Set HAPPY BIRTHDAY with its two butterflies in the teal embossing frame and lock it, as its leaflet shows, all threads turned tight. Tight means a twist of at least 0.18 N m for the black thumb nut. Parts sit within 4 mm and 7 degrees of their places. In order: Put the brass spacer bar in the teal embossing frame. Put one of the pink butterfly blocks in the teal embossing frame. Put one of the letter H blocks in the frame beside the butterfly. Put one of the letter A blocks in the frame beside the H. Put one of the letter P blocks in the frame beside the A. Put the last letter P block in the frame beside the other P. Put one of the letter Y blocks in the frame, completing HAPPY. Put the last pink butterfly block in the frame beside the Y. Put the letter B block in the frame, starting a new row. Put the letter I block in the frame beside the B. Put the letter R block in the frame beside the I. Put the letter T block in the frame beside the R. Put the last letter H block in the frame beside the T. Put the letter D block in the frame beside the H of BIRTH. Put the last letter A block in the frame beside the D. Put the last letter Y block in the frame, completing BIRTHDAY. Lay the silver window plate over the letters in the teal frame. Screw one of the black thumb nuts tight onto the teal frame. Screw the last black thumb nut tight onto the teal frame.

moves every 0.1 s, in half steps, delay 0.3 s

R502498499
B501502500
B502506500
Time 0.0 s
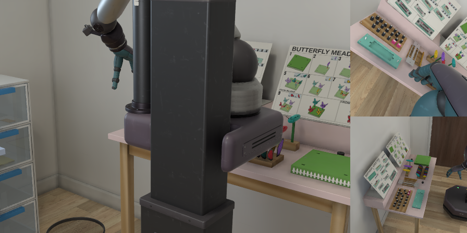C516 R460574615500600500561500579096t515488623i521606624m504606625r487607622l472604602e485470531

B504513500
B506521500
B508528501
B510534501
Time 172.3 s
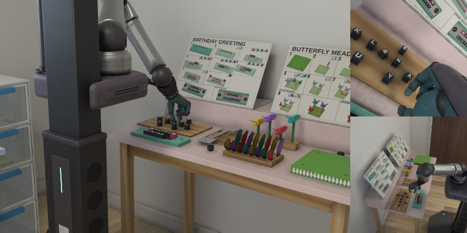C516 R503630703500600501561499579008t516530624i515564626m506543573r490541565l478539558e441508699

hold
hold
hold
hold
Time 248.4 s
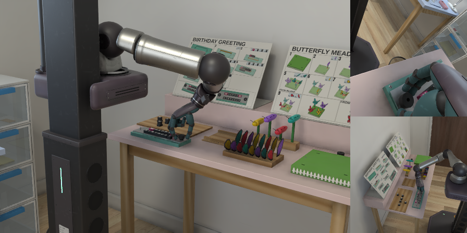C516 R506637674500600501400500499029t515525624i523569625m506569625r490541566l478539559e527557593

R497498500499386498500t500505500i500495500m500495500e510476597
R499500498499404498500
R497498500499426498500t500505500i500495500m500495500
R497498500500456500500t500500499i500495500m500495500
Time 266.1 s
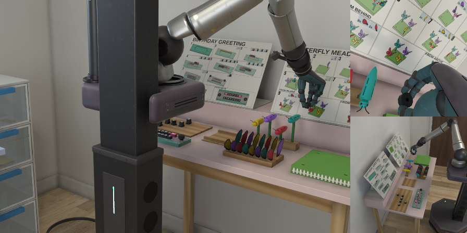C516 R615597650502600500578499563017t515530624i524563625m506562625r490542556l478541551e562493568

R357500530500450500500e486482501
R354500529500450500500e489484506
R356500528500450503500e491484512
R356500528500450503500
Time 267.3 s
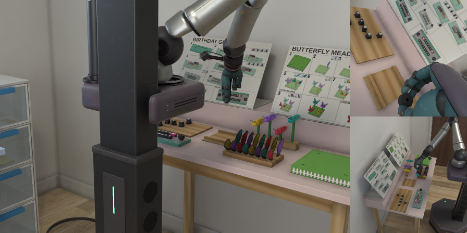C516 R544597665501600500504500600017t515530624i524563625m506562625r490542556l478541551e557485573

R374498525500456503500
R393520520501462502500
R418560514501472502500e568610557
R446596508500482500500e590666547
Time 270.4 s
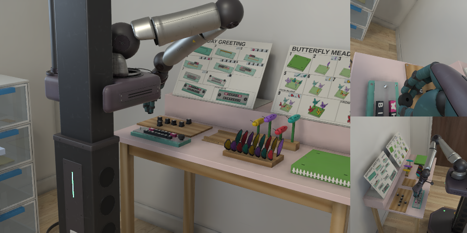C516 R474617698501600499460501592017t514530624i524563625m506563625r490542556l478541551e537517623

hold
hold
R497498500
hold
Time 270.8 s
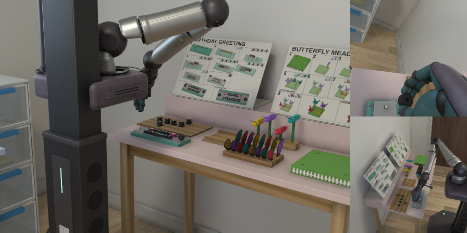C516 R463617705501600499460501592017t514530624i524563625m506563625r490542556l478541551e530516629

hold
hold
R499530498
R497560500t502512496i499493498m499493496
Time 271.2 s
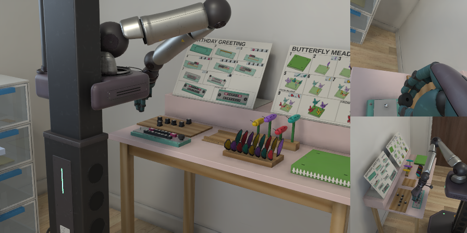C516 R464617705501600500460500592017t514530624i524563625m506563625r490542556l478541551e530517628

R496580501501500502500e518604501
R497576500e514602495
R497552500e508572494
hold
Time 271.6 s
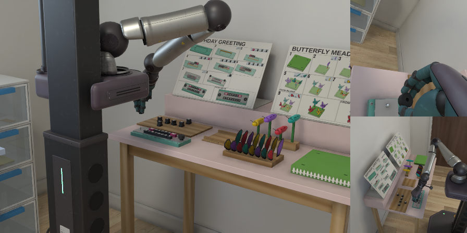C516 R464621705501600500460500592017t515530624i524563625m506562625r490542556l478541551e531522629

Rt500513497m501495498
R499500498
hold
hold
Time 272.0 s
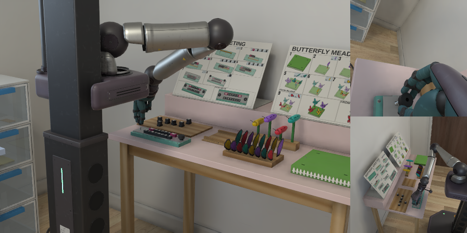C516 R464631705500600500460500592017t515530624i524563625m505562624r490542556l478541551e533535628

R498504497500498500500
R498508497
R498512497
R499512498
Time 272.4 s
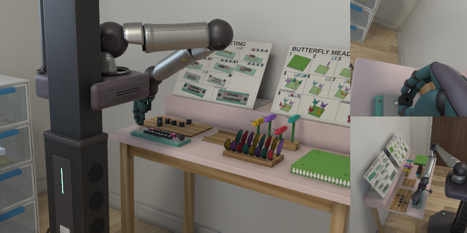C516 R464631705500600500460500592017t515530624i524563625m506562624r490542556l478541551e533535628

R499510498
R500510500
R500508500
R500510497
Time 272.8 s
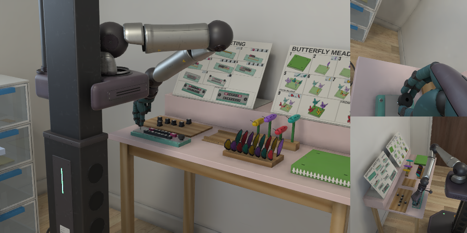C516 R463633705500600500459500591017t515530624i524563625m506562624r490542556l478541551e533536629

R499506498
R499506498
hold
hold
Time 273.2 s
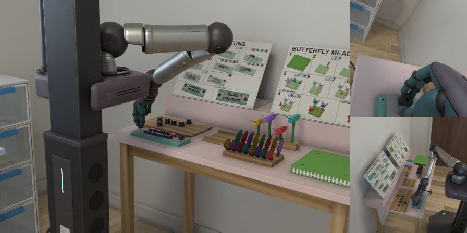C516 R463635705500600500459500591017t515530624i524563625m506562624r490542556l478541551e533538629

hold
hold
hold
hold
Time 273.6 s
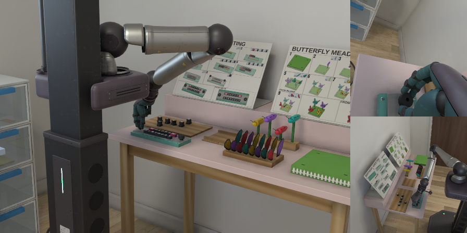C516 R463636705500600500459500591017t514531624i524563625m506563625r490542556l478541551e533539629

Re498476517
Re492450539
Rt502511497e485424559
Re480422563
Re476428561
Re472436559
Re469440558
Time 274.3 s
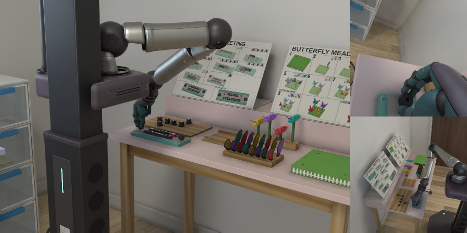C516 R464636705500600500459500591017t514531624i524563625m506563625r490542556l478541551e532533634

Re468446554
Re465448554
Re462452553
Re460452553
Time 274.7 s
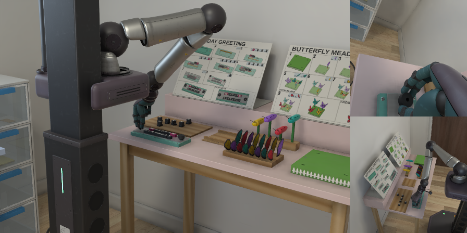C516 R464636705500600500459500591017t515530624i524563625m506563625r490542556l478541551e527521644

Re457456552
Re454456555
R498498497500508500500e448460557
R498498497500528500500e449470558
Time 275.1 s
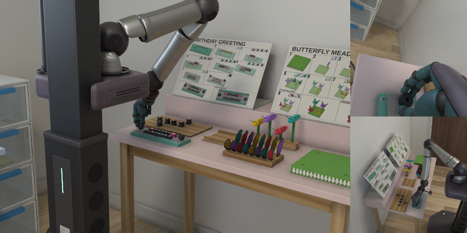C516 R464636705500600500459500591017t515530624i524563625m506563625r490542556l478541551e522513652

R496498498501556502500
R497498500501590502500
R497498500500616500500t504512497m499494499
R499500498499630498500
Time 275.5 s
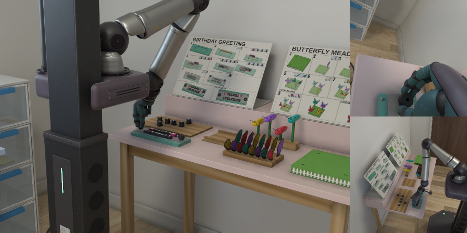C516 R463636705500600500463500593017t514530624i524563625m506563625r490542556l478541551e514507661

R499500498499636498500e442548579
R498500497499636498500
R498500497499638498500e468562554
R498500497497638500500
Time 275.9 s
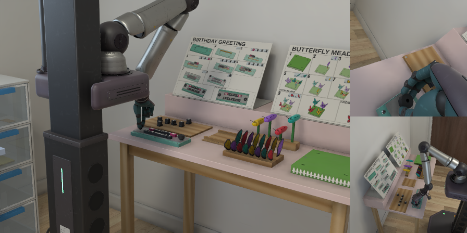C516 R463636705498600501520499598018t513529624i524562625m505562625r490542556l478541551e505508673

R498500497497638500500
R496500498496638501500t505514496i499496499m500496498e494564522
R496500498497638502500
R497500500497638502500
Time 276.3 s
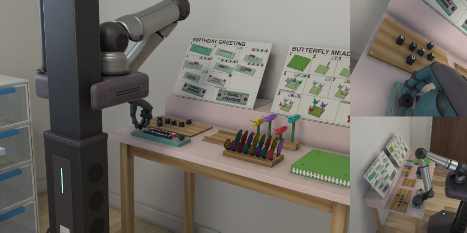C516 R463636706499600502578499563017t513529624i524562625m505562625r490542556l478541551e498517683

R499500498498638501500
R499500498498638501500t504511497i499493498m501494498e528558487
R500500500500638503500
R500500500500638503500
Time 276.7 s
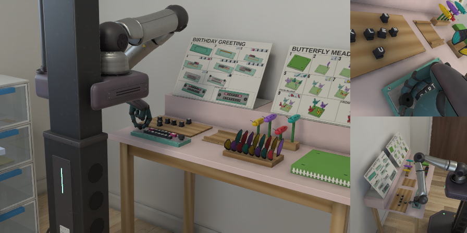C516 R463636706500600502598500480017t514531624i524563625m505563625r490542556l478541551e498527686

R500500500501638504500
R500500500501638504500
R502500499501638504500
R502500499501638504500
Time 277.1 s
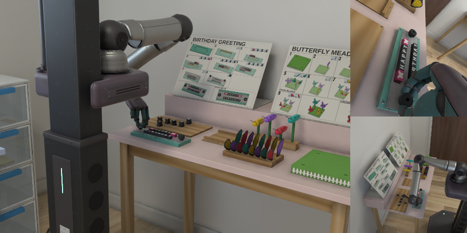C516 R463636705501600501555501417017t515531624i524563625m506563625r490542556l478541551e503535683

R502500499501640504500e575532406
R502500499501640504500
R502498499501640504500
R502498499501638504500
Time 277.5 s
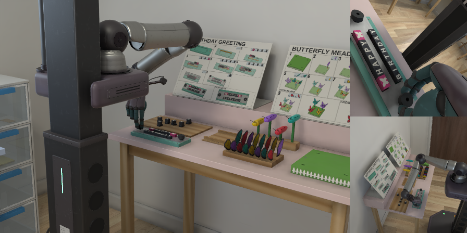C516 R464636705501600501490501401017t515531624i524563625m506563625r490542556l478541551e512540674

R500500497502638503500
R500500497502638503500
R500498497502630503500
R500498497502610503500
